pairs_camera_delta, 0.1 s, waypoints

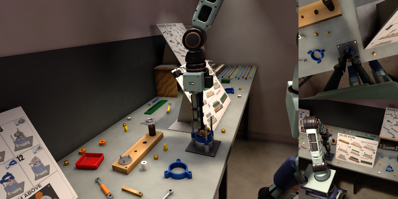R 174 77 694, 12 94 32, 51 -33 80, 16. Base. Camera 411, -12 -94 -31

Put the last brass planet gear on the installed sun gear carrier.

position x=+1 y=+8 z=+3 rotation rx=+0.1 ry=-0.1 rz=+0.1 grip=-16 | base forward=+0 left=+0 turn_left=+0.0
